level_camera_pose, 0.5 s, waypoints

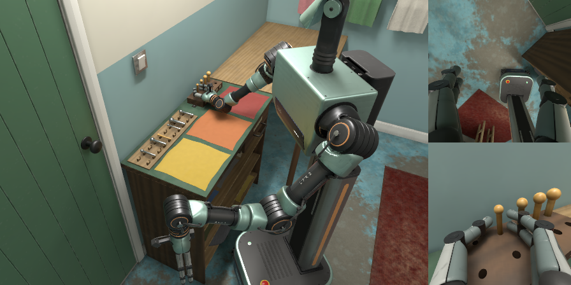R -86 966 1582, -60 5 80, 80 0 60, 23, tips 0 -21 145, 12 20 147, -12 20 147. L -94 934 520, 0 100 0, -24 0 97, 126, tips 0 75 145, 12 -74 147, -12 -74 147. Base. Camera 1828, 0 66 75, 100 -1 0
R479741645440505580580500560023t500500500i500500500m500500500 L477733380500600500476500597126t500500500i500500500m500500500 B500500500

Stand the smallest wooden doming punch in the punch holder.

R484740638440505580580500560024t500499500m500501500
